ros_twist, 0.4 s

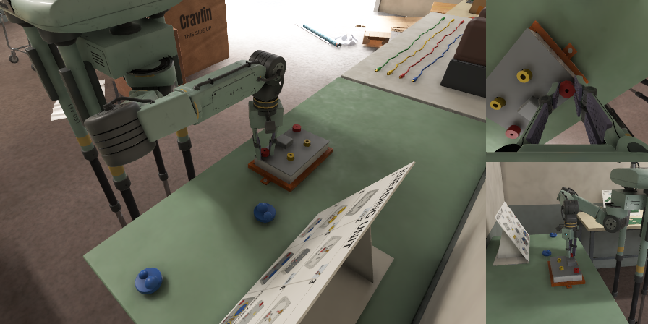R 517 134 69, 0 0 -100, -67 -74 0, 25. Base. Camera 943 -399 622, -52 54 -66, 74 67 -3

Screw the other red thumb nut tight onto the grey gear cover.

twist: {linear: {x: 0.002, y: 0.001, z: 0.000}, angular: {x: 0.00, y: 0.00, z: -1.96}}
gripper: {position: 0.015}
cmd_vel: {linear: {x: 0.000, y: 0.000}, angular: {z: 0.000}}
